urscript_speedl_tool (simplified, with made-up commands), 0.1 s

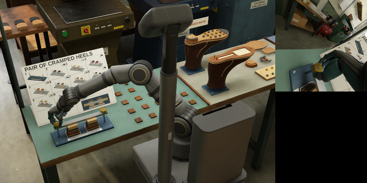R -384 1039 1196, 0 100 0, -85 0 52, 21, tips 12 23 104, 18 58 106, 3 54 104. Base. Camera 1133, -1 59 81, 100 2 0

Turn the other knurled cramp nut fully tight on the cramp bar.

speedl(in_tool([0.000, 0.000, 0.000, 0.00, -0.01, -0.22]), a=5)
rq_move(185)
set_thumb([0.005, -0.011, 0.002])
set_index([0.000, 0.000, 0.000])
set_middle([0.000, 0.000, 0.000])
set_base([0.000, 0.000, 0.00])
